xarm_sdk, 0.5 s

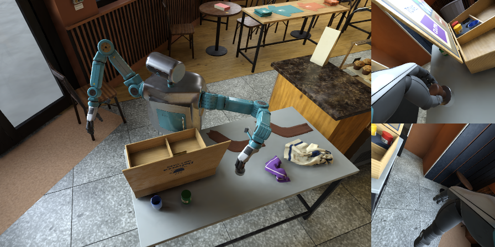R 348 -447 145, 0 0 -100, 100 0 0, 96, tips 15 -12 123, 21 106 124, 4 106 125. L 410 488 161, 1 0 -100, -88 47 0, 25, tips 14 -27 124, 22 -68 125, 4 -67 124. Base. Camera 1146 409 1162, -68 -21 -70, -28 96 -2
right.set_servo_cartesian([348.4, -447.3, 144.6, 180.0, 0.0, 90.0])
right.set_gripper_position(850)
right.move_thumb(15.0, -12.0, 123.1)
right.move_index(21.2, 105.6, 124.3)
right.move_middle(4.0, 106.3, 125.3)
left.set_servo_cartesian([409.6, 487.7, 161.2, -179.8, 0.4, -117.9])
left.set_gripper_position(224)
left.move_thumb(14.4, -27.0, 124.0)
left.move_index(22.2, -67.8, 125.2)
left.move_middle(3.7, -66.7, 124.3)
base.move(0.0, 0.0, 0.0)

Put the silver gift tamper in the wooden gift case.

right.set_servo_cartesian([348.2, -447.5, 144.5, 180.0, 0.0, 90.0])
left.set_servo_cartesian([338.7, 408.9, 174.8, -180.0, 0.1, -132.8])
left.set_gripper_position(94)
left.move_thumb(18.4, -51.0, 116.0)
left.move_index(20.7, -51.0, 120.0)
left.move_middle(4.1, -60.2, 122.1)
base.move(-0.1, 0.1, 0.0)
